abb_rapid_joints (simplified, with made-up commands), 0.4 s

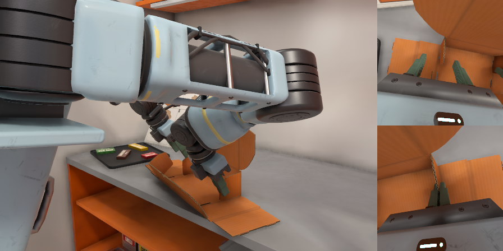R joints 105 18 -109 97 49 -76 106, 537 -74 32, 47 -12 -87, -25 -97 0, 2. L joints 120 35 -122 103 53 -44 73, 587 149 86, 54 -17 -82, -29 -96 1, 66. Torso joints 444. Base. Camera -49 -559 361, 67 71 -20, 73 -69 -1
T_ROB_R: MoveAbsJ [104.6,17.9,-109.3,97.3,49.4,-75.8,105.9], v10, fine, tool0;
T_ROB_R: g_MoveTo 2.3;
T_ROB_L: MoveAbsJ [120.0,34.9,-122.0,103.0,52.6,-43.9,73.1], v10, fine, tool0;
T_ROB_L: g_MoveTo 66.3;
Set_torso [443.5];
Set_base [0.0,0.0,0.0];

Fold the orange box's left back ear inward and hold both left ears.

T_ROB_R: MoveAbsJ [103.9,17.8,-109.6,96.5,49.7,-74.8,105.1], v20, fine, tool0;
T_ROB_R: g_MoveTo 0.0;
T_ROB_L: MoveAbsJ [111.6,32.1,-123.0,97.8,42.4,-41.8,79.7], v200, fine, tool0;
T_ROB_L: g_MoveTo 58.3;
